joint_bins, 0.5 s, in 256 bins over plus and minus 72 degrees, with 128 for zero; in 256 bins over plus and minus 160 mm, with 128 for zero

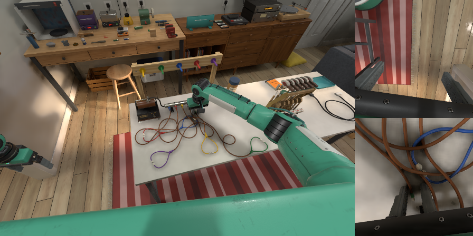R joints 55 25 -67 72 56 -81 32, 684 -169 13, 8 2 -100, -16 99 1, 24. L joints -20 71 8 107 69 -83 14, 406 562 75, 0 0 -100, 0 100 0, 110. Torso joints 701. Base. Head -6 52. Camera 128 -4 691, 61 -6 -79, -10 -99 0

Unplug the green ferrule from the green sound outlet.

131 130 130 135 129 122 131 60 127 128 129 128 128 128 128 255 128 128 128 128 128 128
